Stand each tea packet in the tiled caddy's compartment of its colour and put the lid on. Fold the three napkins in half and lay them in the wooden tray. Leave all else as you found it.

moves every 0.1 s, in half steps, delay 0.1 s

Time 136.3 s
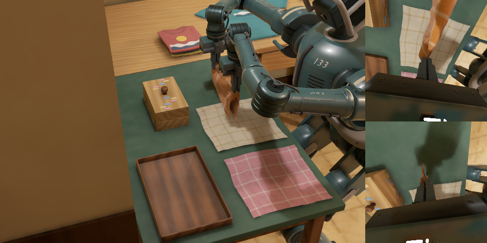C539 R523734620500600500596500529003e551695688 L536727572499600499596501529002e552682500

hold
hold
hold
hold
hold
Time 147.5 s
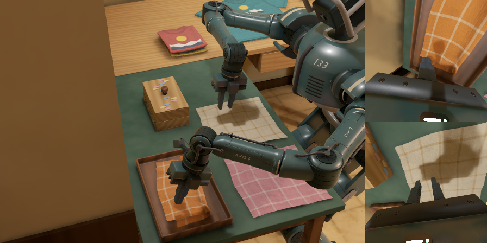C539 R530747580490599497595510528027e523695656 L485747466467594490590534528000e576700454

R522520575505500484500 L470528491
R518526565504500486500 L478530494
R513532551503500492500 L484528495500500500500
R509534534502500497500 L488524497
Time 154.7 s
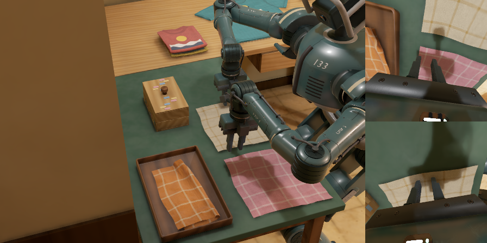C539 R535759598500600500596500529027e534701673 L534748525493600497595508530026e569701461

L543512571503500492500
L543514571503500492500
L536522560504500493500
L527530547
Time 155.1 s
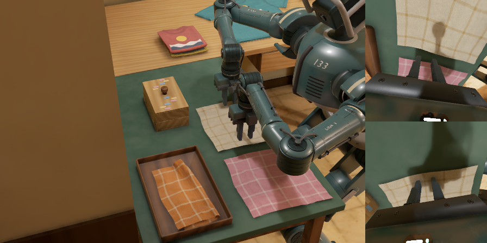C539 R535759598500600500596500529027e534701673 L544751541498600499595502530026e562704470

L518534532501502498500
L511534521
L504526512
L503516507
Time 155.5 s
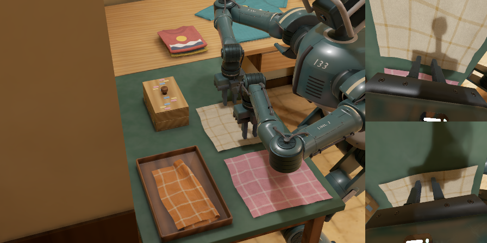C539 R535759598500600500596500529027e534701673 L547758547500600499596500530026e560708474

L501508503
hold
hold
hold
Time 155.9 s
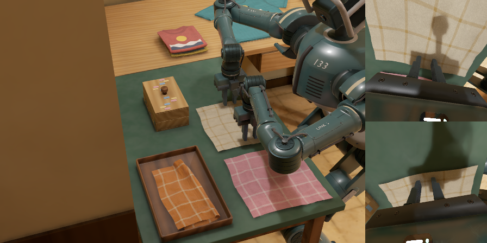C539 R535759598500600500596500529027e534701673 L547760548500600499596501530026e560709474

R500502500 L500500500
R500504500 L500504500
R500506500 L500506500
R500506500 L500506500
R500506500 L500506500
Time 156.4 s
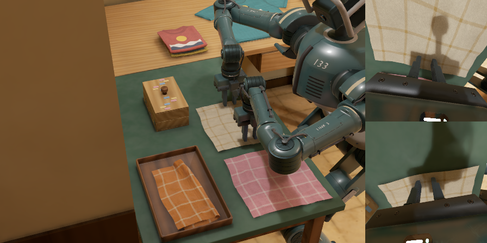C539 R535760598500600500596500529027e534702673 L547761548500600499596501530026e560710474

R500506500 L500508500
R500506500 L500508500
R500506500 L500506500
R500506500 L500506500
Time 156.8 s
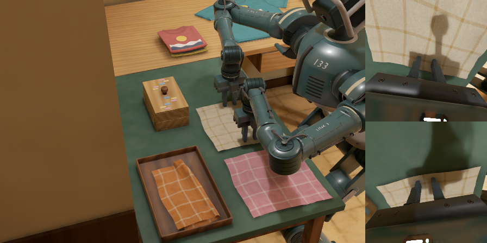C539 R535761598500600500596500529027e534702673 L547762548500600499596501530026e560710474

R500506500
R500508500
L500508500
hold
hold
L500506500501500498500
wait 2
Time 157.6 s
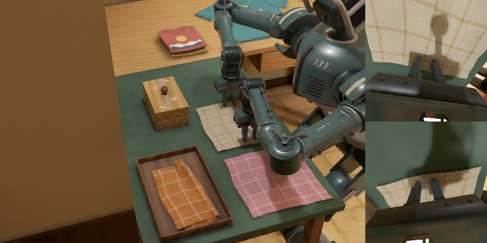C539 R535761598499600500596501529027e534702672 L547762548500600500596500529026e560710474

hold
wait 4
R500506500500500500495 L500506500501500498496
hold
hold
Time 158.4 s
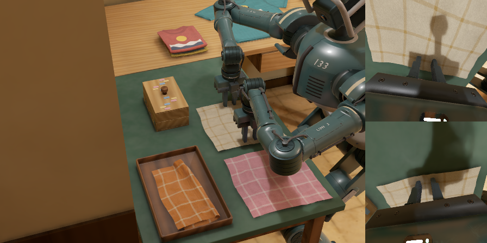C539 R535761598499600500596501529022e534702672 L547762548500600500596500530023e560710474

L502506501499500497497
R500506500498500499495 L502506501499500497495
hold
hold
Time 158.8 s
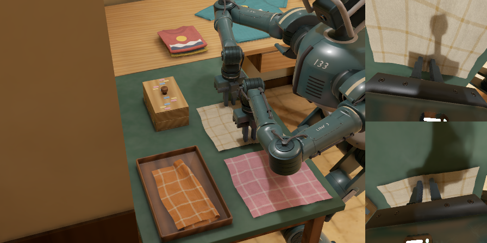C539 R535761598500600500596501529018e534702673 L547762548500600500596500530019e560710474

hold
R500506500500500500495 L503506499501500498495
hold
L503508499
hold
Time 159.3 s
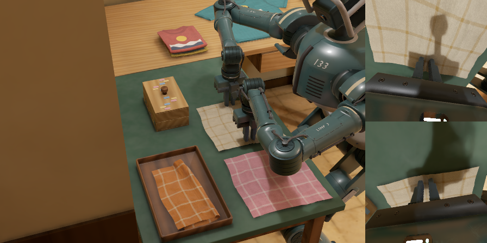C539 R535761598499600500596501529014e534702673 L547762548500600500596500530014e560710474

R500504500500500500493 L503506499499500497493
R500506500500500500493 L503506499499500497493
hold
R500506500500500500495 L503508502500498500495
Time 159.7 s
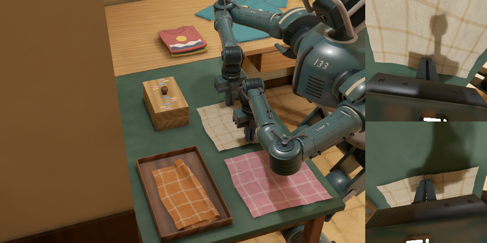C539 R535761598499600500596501529004e534702672 L547762547501600500596500529005e560710474

hold
L503506499501500498500
hold
hold
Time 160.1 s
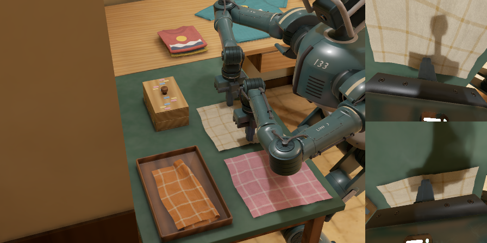C539 R535761598499600500596501529000e534702672 L547762548500600500595500530000e560711474

hold
L502508501
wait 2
R498498499 L503500499
R498490499498500499540 L503494499499500497540
R500490500500500500540 L500492500500500500540
R502496501500500500540 L499496502500500500540
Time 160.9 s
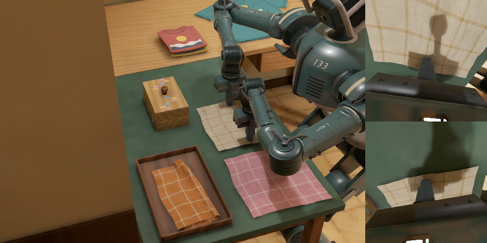C539 R535760598499600499596501529008e534702672 L547761547501600500595499530004e560710474

R500500500500500500540 L500500500500500500540
R499502502500500500540 L502500501500500500540
R500500500500500500538 L500500500500500500540
R500500500 L500500500500500500533
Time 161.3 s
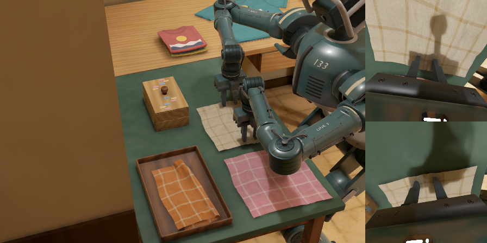C539 R535760598499600500596501529044e534702673 L548761548501600500595499530040e560710474

hold
hold
hold
hold
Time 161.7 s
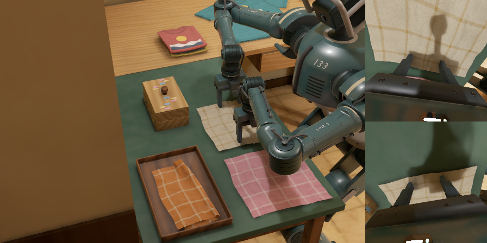C539 R535760598499600500596501529068e534702673 L548761548501600500595499530068e560710474

hold
R500502500 L500502500
R500506500 L500506500
R500508500 L500508500
R500506500 L500506500
R500506500 L500506500
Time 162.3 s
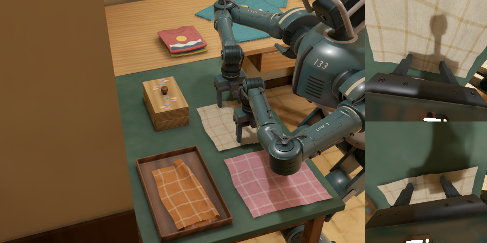C539 R535761598500600500596500529068e534702673 L548762548501600500595499530068e560710474

R500506500 L500508500
R500506500
R500508500
hold
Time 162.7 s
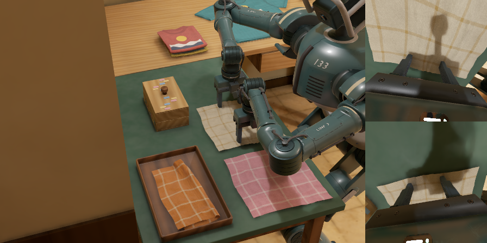C539 R535761598499600500596501529068e534703673 L547762548500600500595500530068e560711474

R500506500
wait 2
L500506500
hold
R500506500501500498500
hold
R500504500500500500494 L500506500500500500494
hold
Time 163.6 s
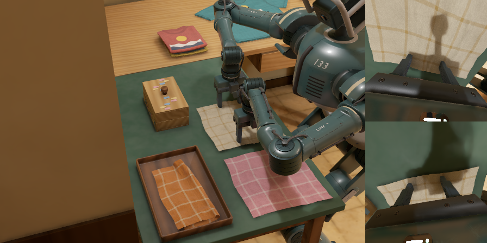C539 R535761598499600500596501529063e534703672 L548762548500600500595500530066e560711474

R500506500
hold
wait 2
R500506500498500499493 L498508499501500498493
hold
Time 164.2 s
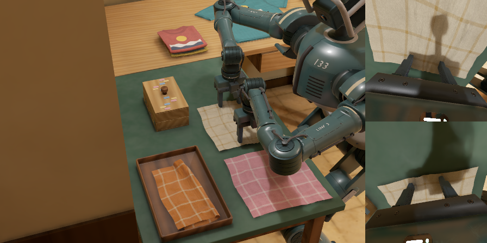C539 R535761598500600500596501529062e534703673 L547762548500600500595500530059e560711474

L502506501
R500506500501500498500
R500506500501500498494 L503506499500500500493
hold
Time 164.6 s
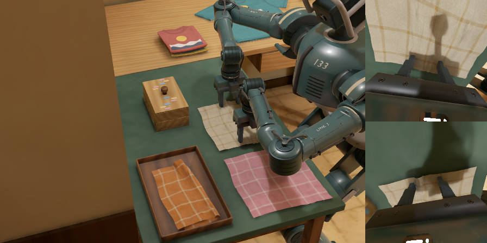C539 R534761598500600500596500529051e534703672 L547762548500600500595500530050e560711474

hold
L500508500
R502506501501500498493 L500508500499500497494
L500506500
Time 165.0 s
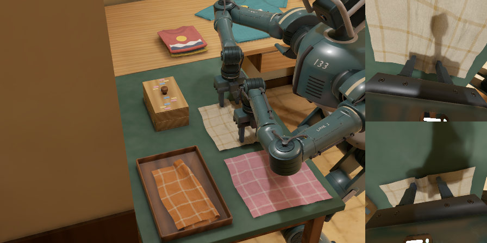C539 R534761598500600500596500529044e534703672 L547762548500600500595500530044e560711474

L503506499500502500500
hold
R502508501500500500493 L501506498501500498494
hold
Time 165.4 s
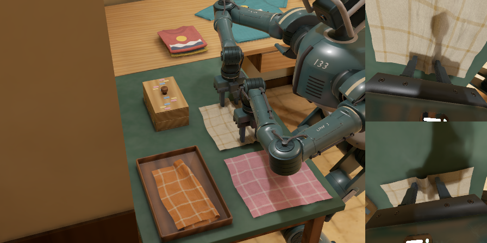C539 R534761598499600500596501529038e534703672 L547762548500600500595500530038e560711474

R502506501 L500508500
hold
R502506501499500497494 L501506498498500499493
hold
R502506501500500500500
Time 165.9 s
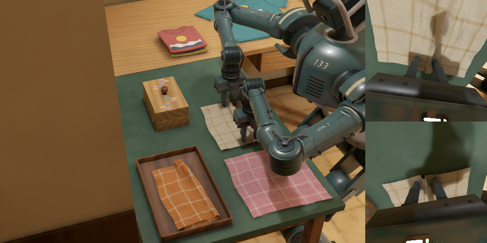C539 R535761598500600500596500529032e534703673 L547762548500600500595500530032e560711474

hold
R502508501501500498493 L502508501501500498494
hold
R500506500
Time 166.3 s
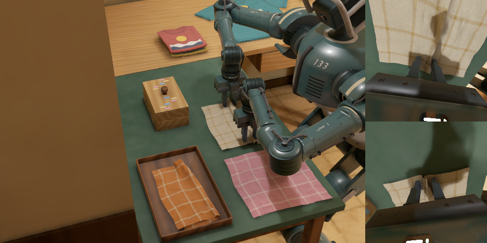C539 R535761598500600500596500529026e534703672 L547762548500600500595500530026e560711474

L502506501
R502506501500500500494 L502506501500500500493
hold
hold
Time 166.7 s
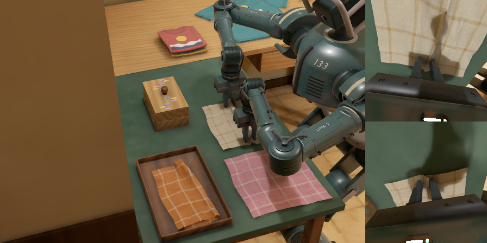C539 R535761598499600500596501529020e534703672 L547762548500600500595500530020e560711474

hold
R502508501499500497493 L501508498501500498493
hold
R500506500 L501506498
L501506498498500499500
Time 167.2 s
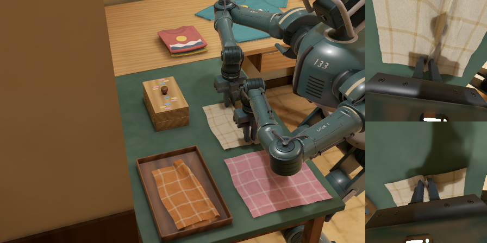C539 R535761598500600500596500529013e534703673 L547762548500600501595500530014e560711474

R500506500500500500493 L501508498498500499493
R500506500500500500493 L501508498498500499493
L501506498
hold
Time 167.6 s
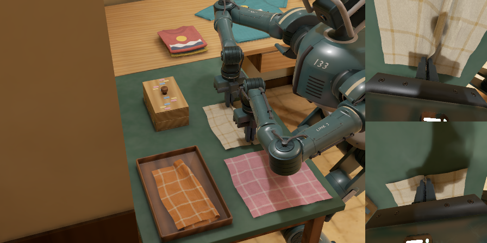C539 R534761597499600500596501529003e534703672 L547762548500600500595500530005e560711474

R502508501
L501508498
R502506501
hold
L501506498
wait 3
R502508501 L501508498
hold
R502506501
L501506498
hold
hold
L501508498
hold
R502508501501500498495
L501506498
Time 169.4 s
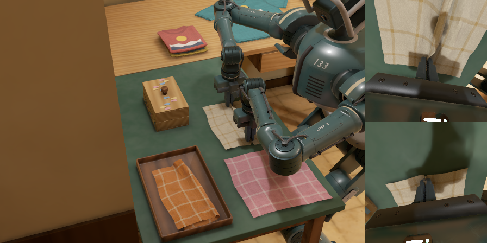C539 R534761597500600500596501529003e534703672 L547762548500600500595500530005e560711474

hold
R503506502
L501508498
hold
L501506498
hold
R503508502
L501508498
hold
R503506502
L501506498
hold
R503508502
hold
R503506502 L501508498
hold
hold
R503508502 L501506498
hold
hold
R503506502
L501508498
hold
hold
R503508502 L501506498
hold
hold
hold
R503506502 L501508498
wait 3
R503502502 L501502498500500500500
R503496502 L501494498
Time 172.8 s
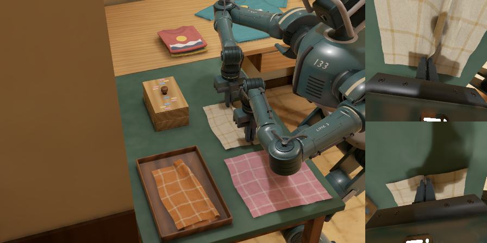C539 R534761597500600500596500529002e534703672 L547762548500600500595500530005e560711474

R502484501 L501482498
R498472499 L500470500499500502495
R498462499 L500462500
R498454499 L500454500
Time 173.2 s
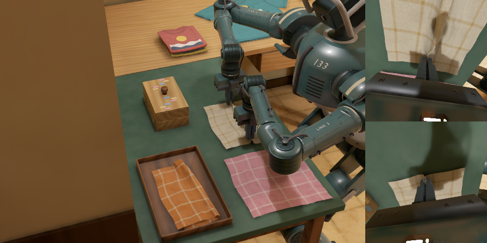C539 R535758598500600500596500529002e534702672 L547758548499600500595501530003e560709474

R498446499 L500446500
R497442498 L499440497
R495436492 L498436492
R493432484499500502500 L495434485
